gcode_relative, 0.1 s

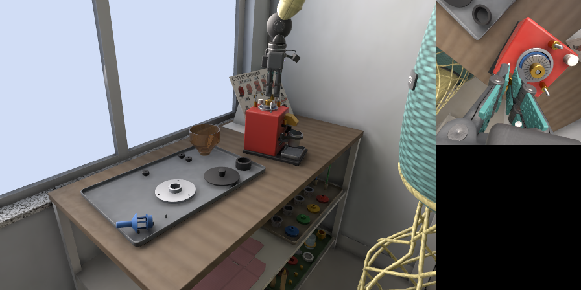R 561 -440 1054, 1 0 -100, 20 -98 0, 8. Base. Camera 301 628 1327, 38 -83 -42, -91 -42 1

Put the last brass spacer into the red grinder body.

G91 G1 X0.3 Y-0.4 Z-2.6 A0.0 B0.0 C0.0 S0.2
